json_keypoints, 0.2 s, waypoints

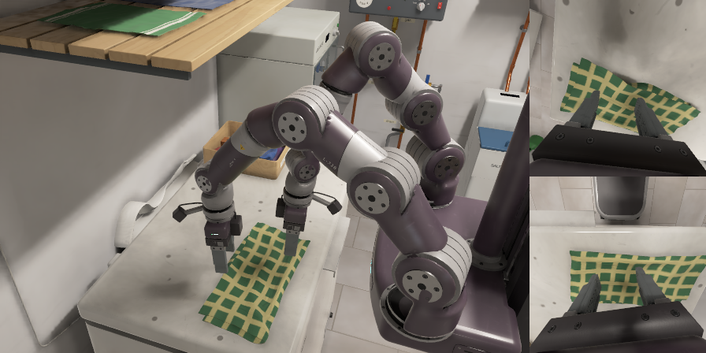R 347 -29 96, 5 1 -100, -19 98 0, 62. L 479 78 96, -7 0 -100, 18 -98 -1, 62. Base. Camera 162 770 812, 26 -80 -54, -95 -32 2
{"right": {"points": [341.6, -30.1, 216.3, 355.0, -69.2, 96.4, 339.5, 11.4, 96.5]}, "left": {"points": [487.6, 79.0, 215.2, 486.4, 38.0, 95.1, 471.3, 118.8, 95.9]}, "base": [0.0, 0.0, 0.000]}

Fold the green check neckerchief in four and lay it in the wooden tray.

{"right": {"points": [340.3, -23.7, 215.0, 354.5, -63.1, 95.3, 341.5, 17.9, 95.2]}, "left": {"points": [487.7, 70.5, 212.3, 485.2, 29.1, 92.4, 472.3, 110.3, 92.8]}, "base": [0.0, -0.2, 0.000]}
